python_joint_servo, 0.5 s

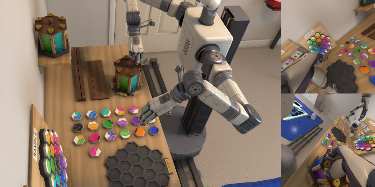R joints 98 37 -89 120 105 -56 -11, 388 4 163, 0 -1 -100, -4 100 -1, 18, tips 14 30 124, 24 63 125, 7 64 125, -10 40 60, -21 40 55. L joints 89 93 -53 105 92 -89 13, 429 499 308, 0 0 -100, -100 0 0, 96, tips 15 12 123, 21 -106 124, 4 -106 125, -13 -107 122, -28 -104 102. Torso joints 625. Base. Camera 723 1140 1197, -22 -64 -74, -97 21 11
right.servo_j([1.707, 0.647, -1.548, 2.097, 1.830, -0.977, -0.184])
right.gripper.move(0.018)
right.move_thumb(0.014, 0.030, 0.124)
right.move_index(0.024, 0.063, 0.125)
right.move_middle(0.007, 0.064, 0.125)
right.move_ring(-0.010, 0.040, 0.060)
right.move_little(-0.021, 0.040, 0.055)
left.servo_j([1.549, 1.623, -0.917, 1.835, 1.600, -1.550, 0.223])
left.gripper.move(0.096)
left.move_thumb(0.015, 0.012, 0.123)
left.move_index(0.021, -0.106, 0.124)
left.move_middle(0.004, -0.106, 0.125)
left.move_ring(-0.013, -0.107, 0.122)
left.move_little(-0.028, -0.104, 0.102)
torso.move(0.625)
base.move(0.000, 0.000, 0.000)

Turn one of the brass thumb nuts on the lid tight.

right.servo_j([1.911, 0.575, -1.698, 2.330, 1.235, -1.096, 1.154])
right.gripper.move(0.004)
right.move_thumb(0.016, 0.038, 0.122)
right.move_index(0.023, 0.060, 0.124)
right.move_middle(0.006, 0.060, 0.124)
right.move_ring(-0.010, 0.041, 0.057)
right.move_little(-0.021, 0.041, 0.051)
left.servo_j([1.549, 1.622, -0.917, 1.834, 1.599, -1.551, 0.223])
